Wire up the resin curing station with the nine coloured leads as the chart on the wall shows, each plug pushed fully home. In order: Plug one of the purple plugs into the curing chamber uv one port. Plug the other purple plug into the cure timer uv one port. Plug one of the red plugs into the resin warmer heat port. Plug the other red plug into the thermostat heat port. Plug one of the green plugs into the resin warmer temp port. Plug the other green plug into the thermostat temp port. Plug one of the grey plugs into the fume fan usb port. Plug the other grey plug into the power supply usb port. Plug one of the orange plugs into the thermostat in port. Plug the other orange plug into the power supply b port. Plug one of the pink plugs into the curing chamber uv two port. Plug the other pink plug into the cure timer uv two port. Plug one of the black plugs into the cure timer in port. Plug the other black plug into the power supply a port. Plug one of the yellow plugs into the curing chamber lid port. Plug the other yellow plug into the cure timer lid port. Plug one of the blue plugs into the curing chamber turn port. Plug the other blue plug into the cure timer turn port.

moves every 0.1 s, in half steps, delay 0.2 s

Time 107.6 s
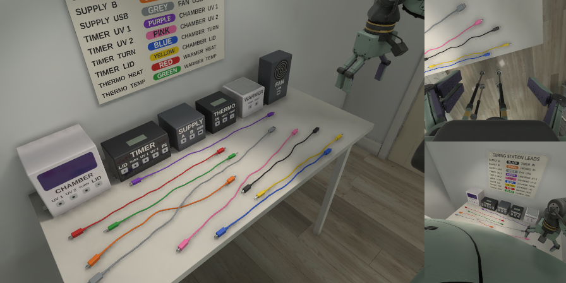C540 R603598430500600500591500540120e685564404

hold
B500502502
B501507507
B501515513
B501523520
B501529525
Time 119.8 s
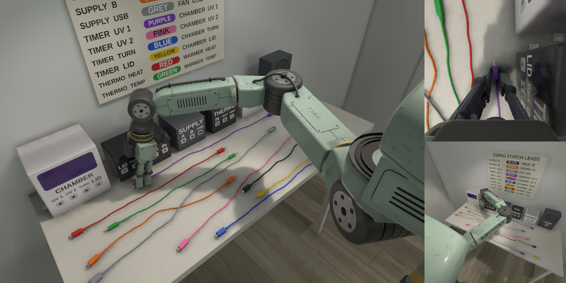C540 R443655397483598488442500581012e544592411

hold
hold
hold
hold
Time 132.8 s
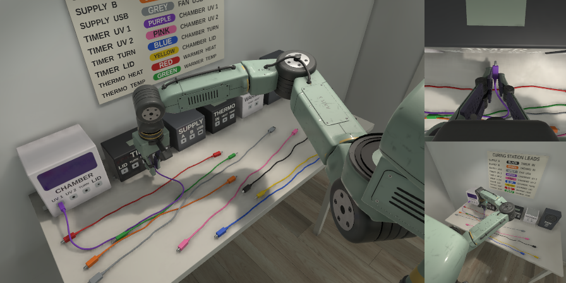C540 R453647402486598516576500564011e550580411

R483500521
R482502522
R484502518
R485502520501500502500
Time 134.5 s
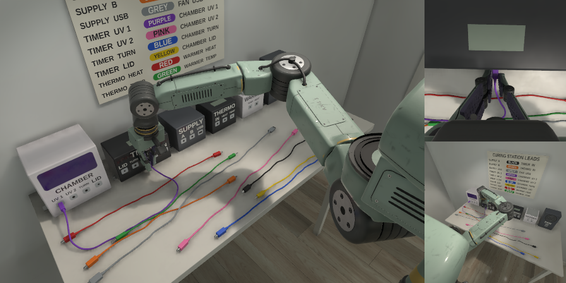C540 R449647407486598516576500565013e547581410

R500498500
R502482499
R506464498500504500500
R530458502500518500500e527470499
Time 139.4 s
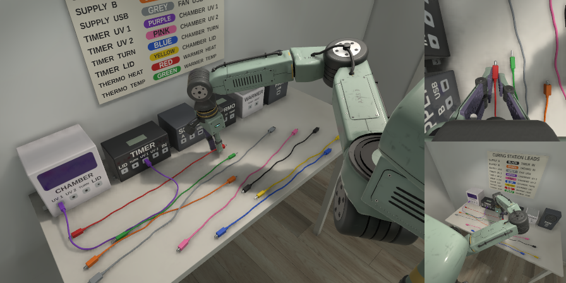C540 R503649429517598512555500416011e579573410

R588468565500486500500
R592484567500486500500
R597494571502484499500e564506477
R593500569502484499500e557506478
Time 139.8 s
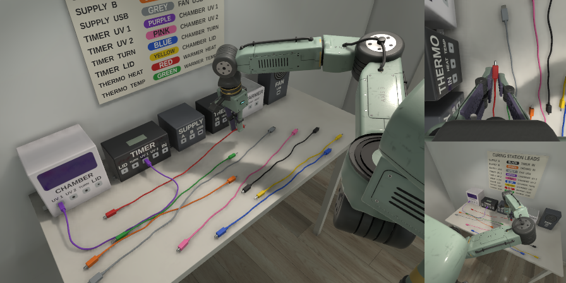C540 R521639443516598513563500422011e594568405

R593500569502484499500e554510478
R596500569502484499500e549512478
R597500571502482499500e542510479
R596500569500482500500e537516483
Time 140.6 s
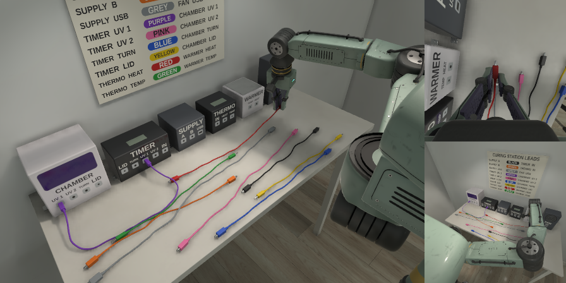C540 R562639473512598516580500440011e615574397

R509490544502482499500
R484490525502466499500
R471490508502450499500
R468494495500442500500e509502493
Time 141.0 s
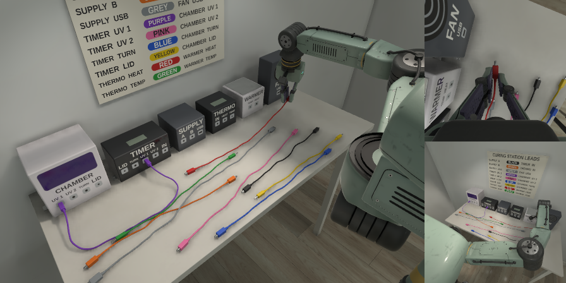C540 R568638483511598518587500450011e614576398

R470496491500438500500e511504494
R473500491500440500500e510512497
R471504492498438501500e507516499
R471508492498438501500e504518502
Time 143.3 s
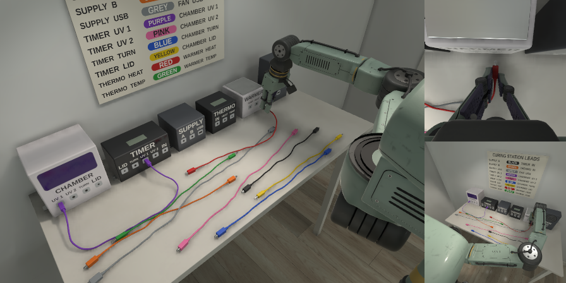C540 R550647482486598516576500565011e614589401

R484500518503500500500
R484500518
R483500521
hold
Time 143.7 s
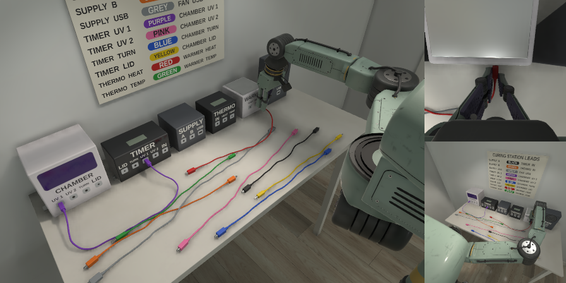C540 R546647485487598515576500565011e609589404

hold
R497500502
R502500499504500502500e512490493
R502500496501500502500e507494497
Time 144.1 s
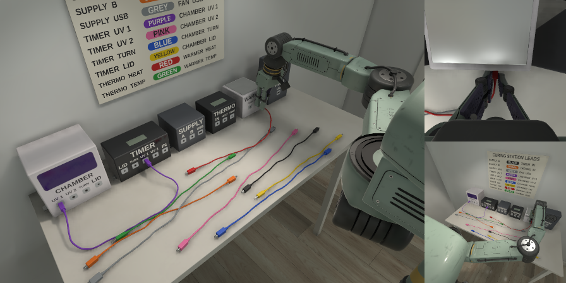C540 R545647486487598515576500565011e606589405

hold
hold
hold
R500500497500500500511
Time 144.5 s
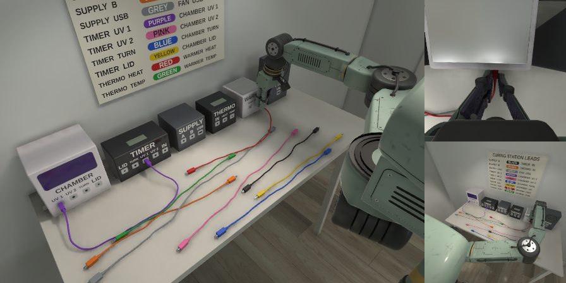C540 R545647486487598516576500565011e608589404

hold
hold
hold
hold
hold
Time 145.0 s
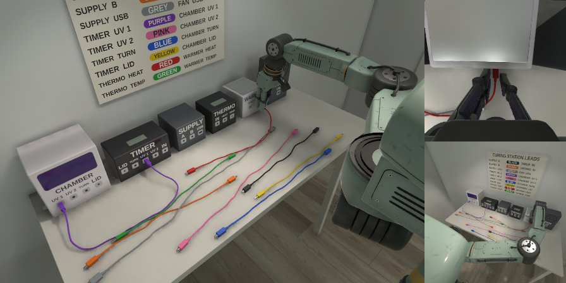C540 R545647486487598516576500565022e608589404

R502488499
R503470498
R494460479500492500500
R476462450500478500500e519476485
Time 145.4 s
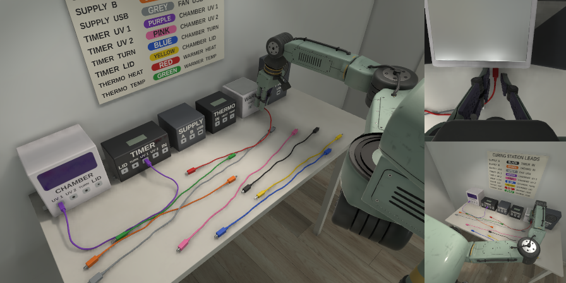C540 R546645486487598516576500565022e608588404

R459472426500464500500e522482485
R443482415499454498500e514494492
R432490411497450500500e505496496
R426496411497448500500e500502500
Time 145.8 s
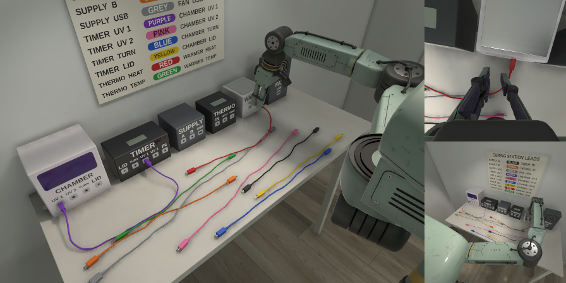C540 R540638474484598514563499578022e612584401

R427498412498448501500e494506505
R423498410498446501500e485504510
R427500412497448500500e476506514
R427502415499446498500e473510517
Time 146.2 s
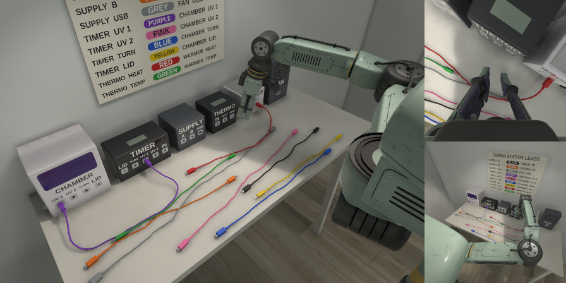C540 R524637455480598507529499596022e612584401

R424504415500446500500e467510519
R423504413498446501500e458508521
R423506413498446501500e449506523
R424508415498446501500e445512524
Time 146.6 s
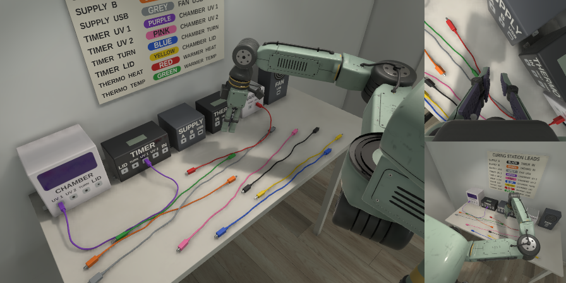C540 R508637437480598499490499599022e606585405

R423512416498448501500e433514525
R422514419500450500500e429512523
R426514426500456500500e431506519
R436512439498470501500e437506514
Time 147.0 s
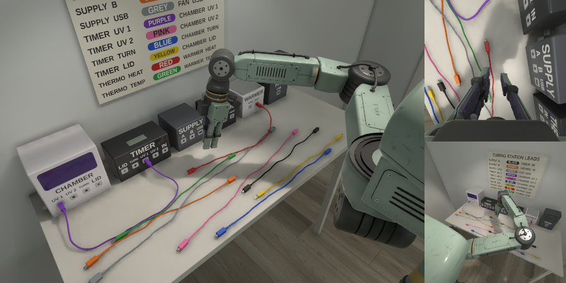C540 R492639419482598490452500588022e594587410

R455510459498484501500
R479504481
hold
hold
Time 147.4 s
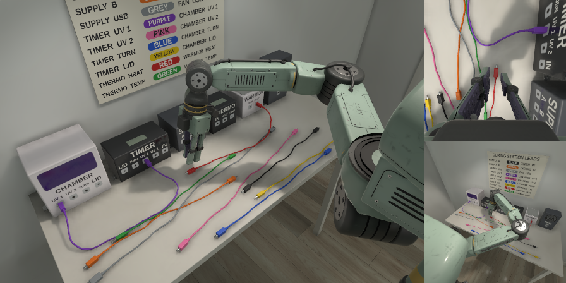C540 R480642407484598487436500577022e581589413

R501500502500500500500
R505514506500504500500
R512538516500510500500
R515554516500512500500
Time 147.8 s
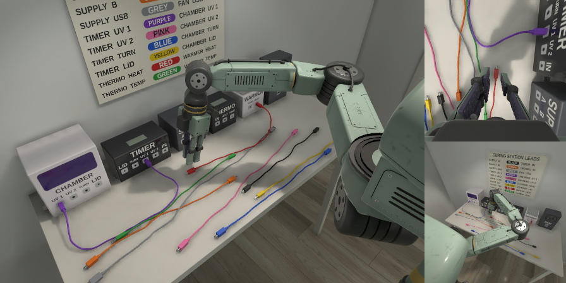C540 R480642407484598487436500577022e580589413

R510552510500510500500e514520499
R505544503
R501532502
R500520500
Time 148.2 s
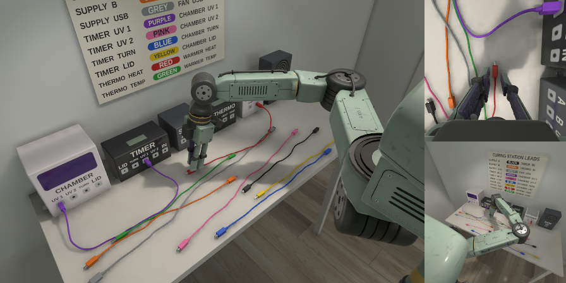C540 R483652410483598488442500582022e583593413

hold
hold
R500504500500500500478
hold
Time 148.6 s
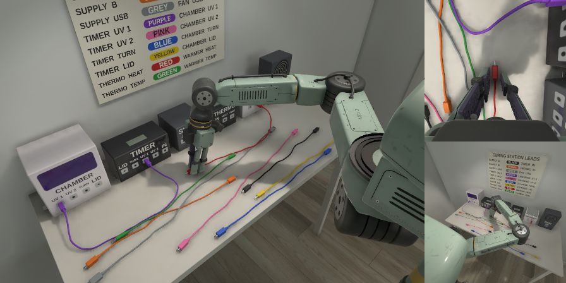C540 R483655410483598488442500582022e584595413

hold
hold
hold
hold
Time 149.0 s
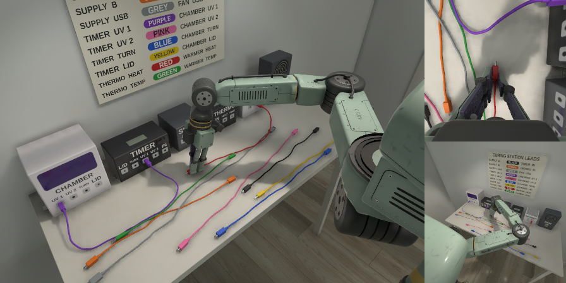C540 R483655410483598488442500582012e584595413

hold
hold
R501486504500502500500
R503458507500506500500
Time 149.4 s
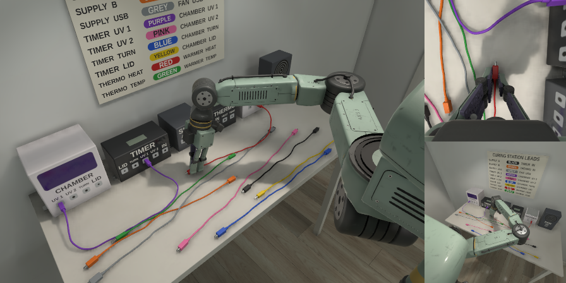C540 R483655410483598488442500582011e584595413

R516436520500520500500e521462494
R534432539500538500500e537456488
R545446553500552500500e549462484
R549462561500558500500e550474483
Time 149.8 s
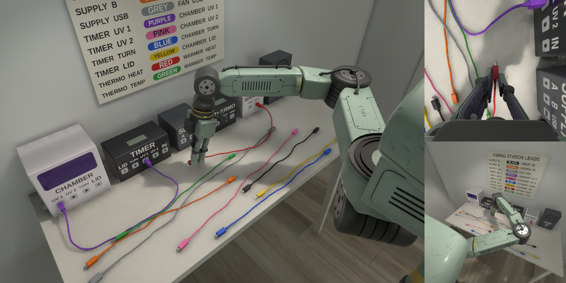C540 R485646413482598490451500587011e585591412

R550478562500560500500e545476482
R550486562500560500500
R550492560500560500500
R551496561500560500500
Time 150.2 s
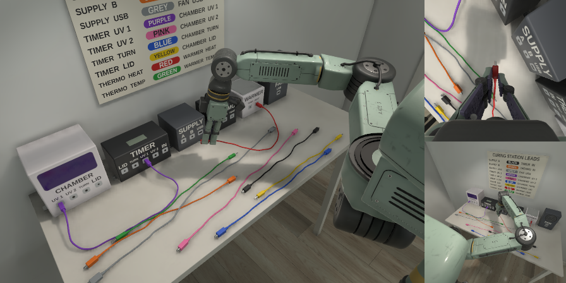C540 R496638426479598498492500600011e596585409

R550502560500560500500e529484485
R549508558502558499500e524482486
R549512558502558499500e521490488
R550518562500560500500e518498491
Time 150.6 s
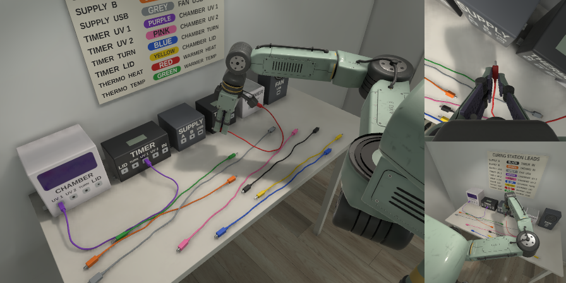C540 R507638439480598507537500593011e603582405

R542530559500554500500e507502497
R528542552500542500500
R515536534502526499500
R505518516
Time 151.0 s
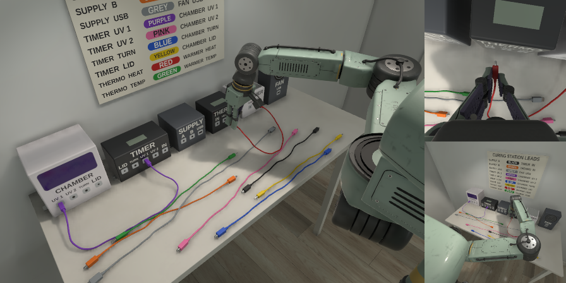C540 R516643452485598514571500571011e607581403

hold
R499500498
hold
hold
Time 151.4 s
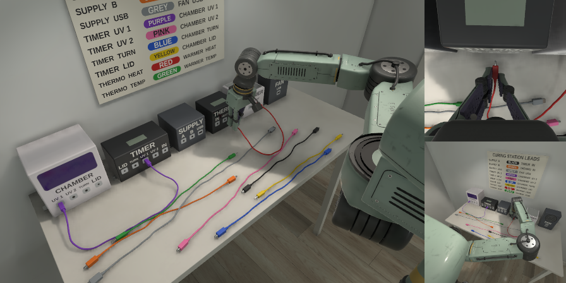C540 R517647455487598516576500565011e606583404

R490498510
R481498518
R478500520
R484502518501500502500
R484500518502500503500
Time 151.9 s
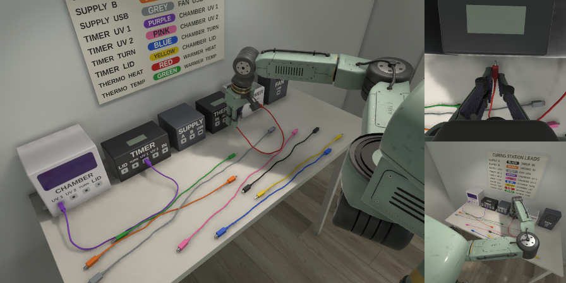C540 R515647457487598516576500565011e603584405

R483502521
hold
hold
R497502502e503492498
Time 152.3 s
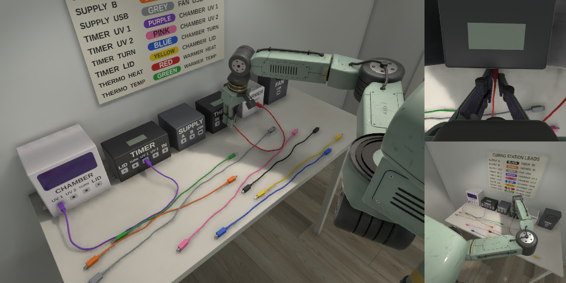C540 R513647460487598515576500565011e600585407

R500500497501500502500
R502500496
hold
R502500496500500500500
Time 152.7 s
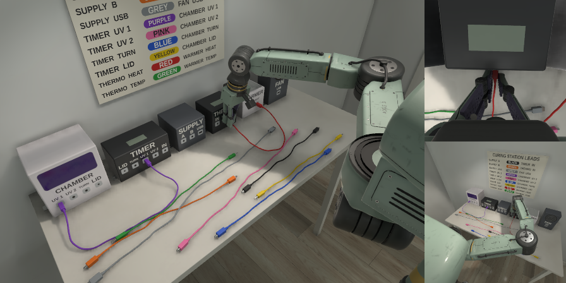C540 R513647460487598516576500565011e600584407

hold
R502500496500500500511
hold
hold
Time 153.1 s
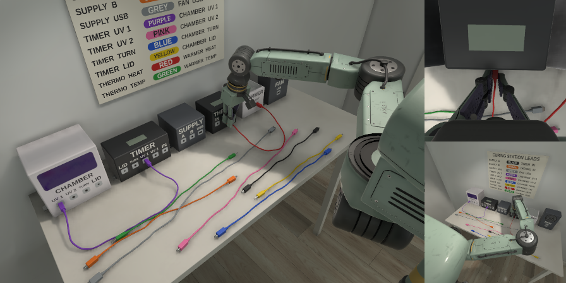C540 R513647460487598516576500565011e601584407

R500500500
R500498500
R502480499
R503464495500504500500
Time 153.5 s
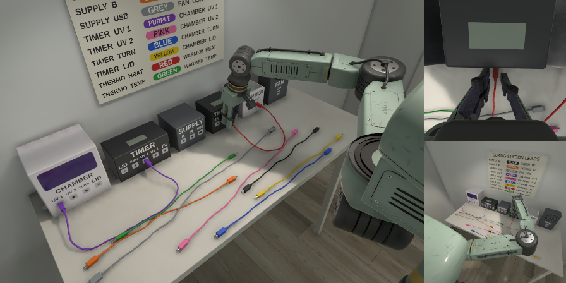C540 R513647459487598516576500565022e601584406

R507460479500518500500
R508466465500536500500
R506476459500548500500e506460488
R502486458500554500500e498462491
